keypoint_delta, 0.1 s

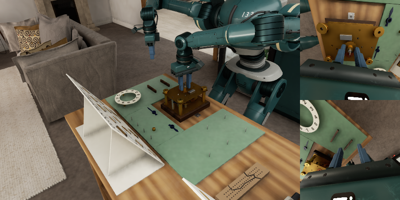R -32 452 1091, 1 100 0, 10 0 100, 42. L 105 511 839, 0 100 1, -91 0 -41, 27. Base. Camera 621, -6 56 83, 99 10 0

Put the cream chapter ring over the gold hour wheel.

R493504488495501500505501499 L500476500501500500501500500 B500500500
